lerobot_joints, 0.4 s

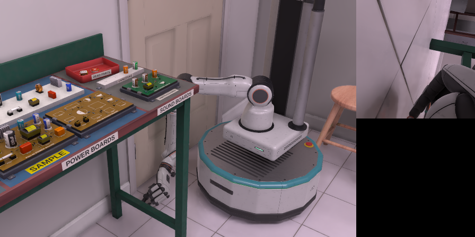R joints 56 85 92 -59 -77 -47, 537 -292 39, 83 -28 -49, 30 95 -3, 2, tips 21 49 176, 22 83 178, 9 62 96, -14 59 85, -30 57 78. Torso joints 14. Camera 1552 881 1377, -64 -60 -48, -69 72 1
{"j1.pos": 56.2, "j2.pos": 84.5, "j3.pos": 91.8, "j4.pos": -58.6, "j5.pos": -77.0, "j6.pos": -47.2, "grip.pos": 2, "thumb_x.pos": 21.4, "thumb_y.pos": 49.0, "thumb_z.pos": 176.0, "index_x.pos": 22.5, "index_y.pos": 82.9, "index_z.pos": 178.2, "middle_x.pos": 8.9, "middle_y.pos": 62.0, "middle_z.pos": 96.4, "ring_x.pos": -13.8, "ring_y.pos": 59.0, "ring_z.pos": 85.3, "little_x.pos": -30.2, "little_y.pos": 57.0, "little_z.pos": 77.7, "t1.pos": 13.9}

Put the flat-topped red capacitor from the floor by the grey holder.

{"j1.pos": 53.3, "j2.pos": 75.1, "j3.pos": 102.6, "j4.pos": -55.7, "j5.pos": -72.3, "j6.pos": -44.4, "grip.pos": 0, "thumb_x.pos": 21.5, "thumb_y.pos": 51.4, "thumb_z.pos": 175.4, "index_x.pos": 22.5, "index_y.pos": 78.9, "index_z.pos": 177.2, "middle_x.pos": 8.8, "middle_y.pos": 62.1, "middle_z.pos": 96.6, "ring_x.pos": -14.0, "ring_y.pos": 58.9, "ring_z.pos": 85.7, "little_x.pos": -29.7, "little_y.pos": 57.0, "little_z.pos": 78.1, "t1.pos": 13.9}
